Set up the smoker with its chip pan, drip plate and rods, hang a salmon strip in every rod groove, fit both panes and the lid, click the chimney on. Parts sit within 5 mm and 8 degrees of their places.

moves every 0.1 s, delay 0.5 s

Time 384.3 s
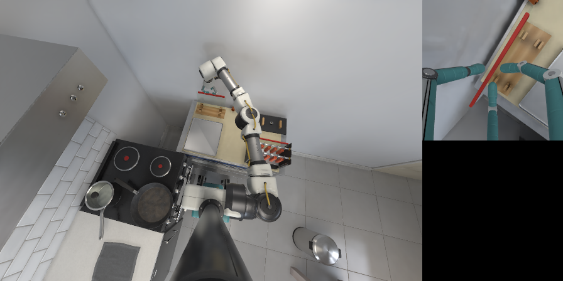C569 R496715433508594532478533408028t500479699i518510700m483510700e540648334

hold
hold
R499499498
hold
hold
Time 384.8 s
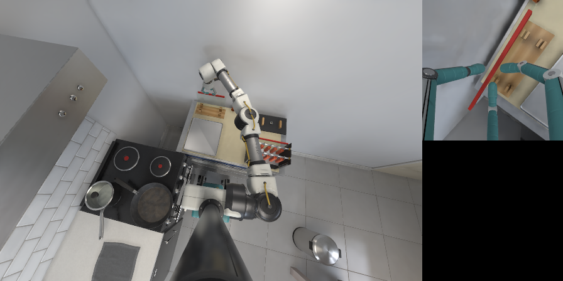C569 R496717434508594533478534408028t500479699i518510700m483510700e539650335

R501510499
R502520500501500500500
R502526500
R501525499
R500517499
R499509498
hold
Rt500502500i497499500m503498500
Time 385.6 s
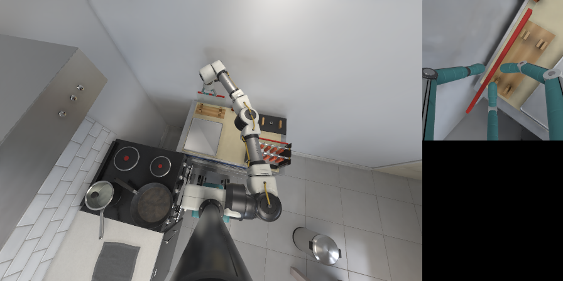C569 R496721434508594533478534409028t500479699i518510700m483510700e539651335

Rt500504500i495498500m505497500
Rt500504500i496498500
Rt500504500i496497500m505497500
Rt500504500i496497500m505497500
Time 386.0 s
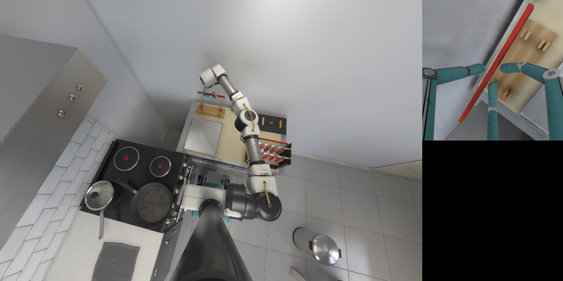C569 R496726434508594534478535409028t500479699i518510700m483510700e540655335

Rt500504500i496497500m505497500
Rt500504500i495497500m505497500
Rt500499500i495497500m505497500
Rt500499500i495497500m506496500
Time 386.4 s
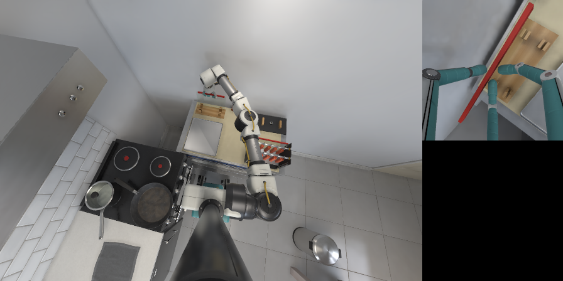C569 R496727434508594534478535409019t500483699i513508700m487507700e540655335

Ri495497499m505496499
Rt500507498i493496497m507495496
Rt500518493i480489490m520488489
Rt500529488i468482481m533481480
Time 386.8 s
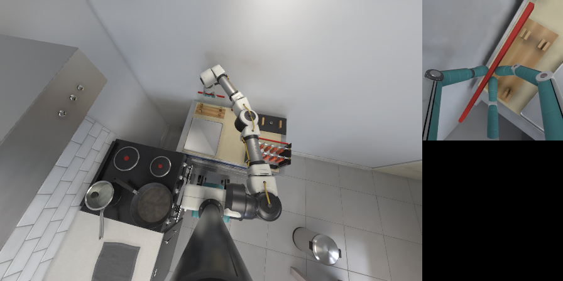C569 R496727434508594534478535409010t500486700i509505700m492505700e540655335

Rt500530486i465480478m536479477
Rm535479478
hold
hold
Rt500528488
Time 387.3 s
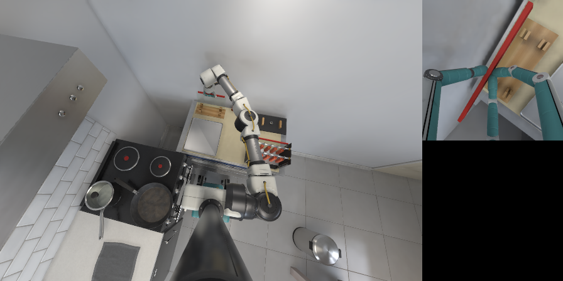C569 R496727434508594534478534409004t500486699i505503699m496503699e540655334

hold
R499497499
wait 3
R498493496
R498489494
R497482490i466479479
R497476487t500528488
R496467483
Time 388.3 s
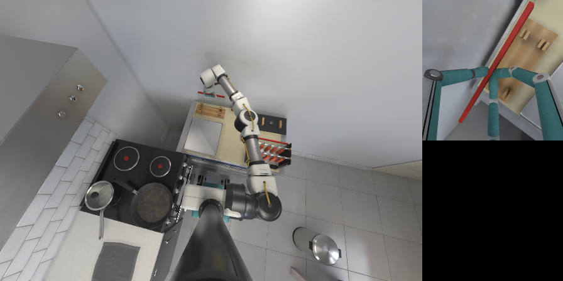C569 R496727434508594533478534409002t500488698i504503699m497503699e539655334

R497460480
R501457475
R506456471
R513458467
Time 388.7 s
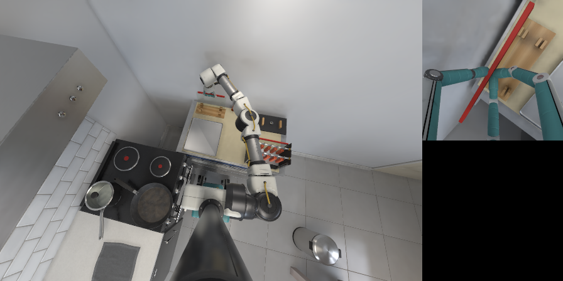C569 R496725433508594533478534409001t500488698i504503699m497503699e541654334

R521459463
R528462458
R533464454
R536466451
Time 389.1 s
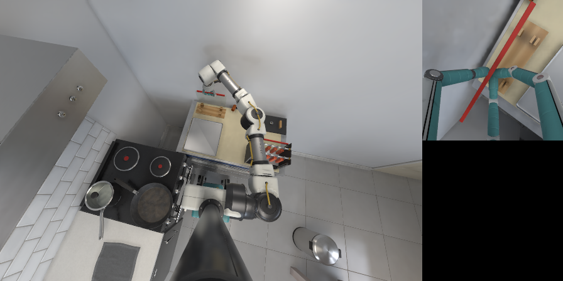C569 R496715428508594534478535409001t500489698i504503699m497503699e548649334

R538467450
R539468450
R539468450
R539468450
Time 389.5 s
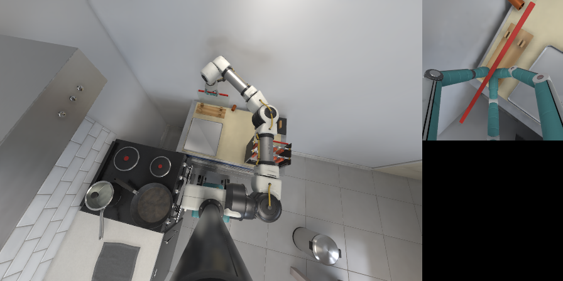C569 R501703418508594534478535409001t500489698i504503699m497503699e562644333

R538468450
R539468450
R539469449
R539470449
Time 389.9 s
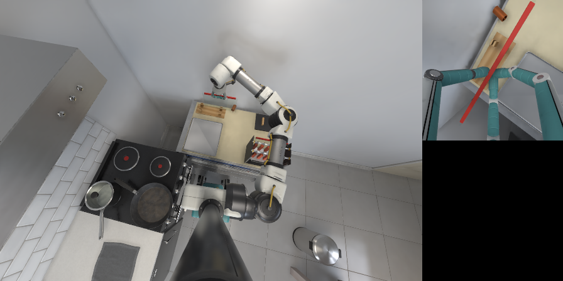C569 R513693403508594534478535409001t500489698i504503699m497503699e580640328

R540471449e544485463
R541474448499500500500e544482458
R541476447498499501500e545485454
R543479446496499502500
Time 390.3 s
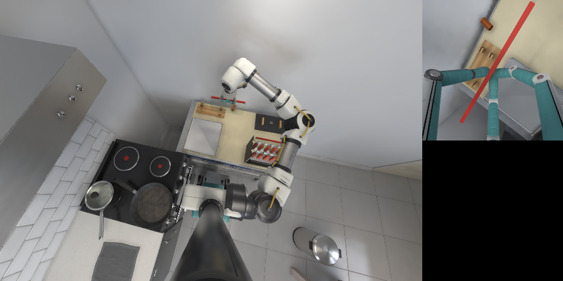C569 R525684388508594534478535409001t500489698i504503699m497503699e594636321

R544482445495499503500
R545485445494500504500
R546488443492500505500
R547490443492499506500
